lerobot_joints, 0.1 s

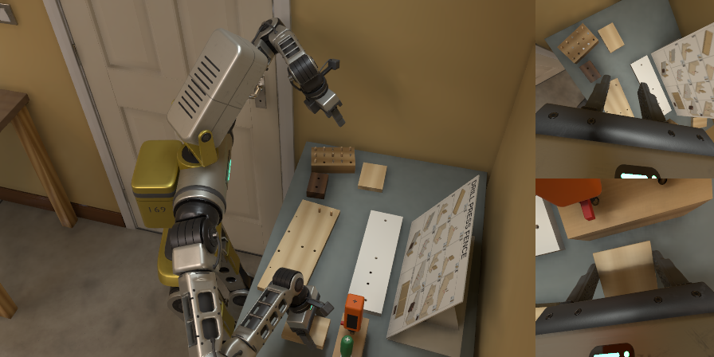R joints 17 66 -46 137 -144 85 77, 329 -267 71, 33 -9 -94, -28 -96 0, 82. L joints 121 53 -86 124 -85 104 104, 389 211 389, 41 15 -90, 54 -83 11, 44. Torso joints 469. Base. Camera 302 -1019 1445, -6 69 -73, 100 4 -5
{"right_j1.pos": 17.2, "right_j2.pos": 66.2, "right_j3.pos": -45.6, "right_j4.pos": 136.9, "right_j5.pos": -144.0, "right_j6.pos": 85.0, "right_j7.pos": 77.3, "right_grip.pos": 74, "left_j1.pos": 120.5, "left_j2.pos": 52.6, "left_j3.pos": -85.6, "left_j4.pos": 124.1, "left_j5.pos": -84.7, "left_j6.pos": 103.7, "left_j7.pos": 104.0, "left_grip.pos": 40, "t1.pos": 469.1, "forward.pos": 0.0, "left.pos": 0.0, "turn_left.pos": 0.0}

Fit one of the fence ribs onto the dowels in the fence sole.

{"right_j1.pos": 23.8, "right_j2.pos": 59.5, "right_j3.pos": -44.6, "right_j4.pos": 138.4, "right_j5.pos": -139.4, "right_j6.pos": 96.7, "right_j7.pos": 78.9, "right_grip.pos": 65, "left_j1.pos": 122.7, "left_j2.pos": 50.4, "left_j3.pos": -80.9, "left_j4.pos": 121.2, "left_j5.pos": -81.2, "left_j6.pos": 102.3, "left_j7.pos": 98.5, "left_grip.pos": 40, "t1.pos": 469.0, "forward.pos": 0.0, "left.pos": 0.0, "turn_left.pos": 0.0}
